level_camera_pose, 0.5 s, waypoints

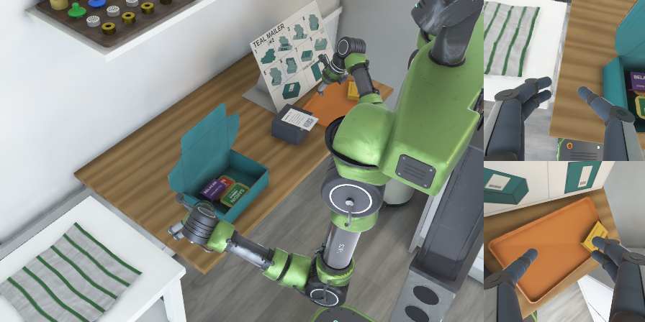R 339 1223 1614, 11 84 52, 78 -40 48, 83, tips 0 -50 145, 12 50 147, -12 50 147. L -174 1222 952, -50 78 36, 58 0 81, 40, tips 0 29 146, 12 -28 147, -12 -27 147. Base. Camera 2221, 0 71 70, 100 0 0
R585806653511584552578460548083t500500500i500500500m500500500 L457806488450578536558500581040t500500500i500500500m500500500 B500500500

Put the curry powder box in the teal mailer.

R607813672509596527600492498083
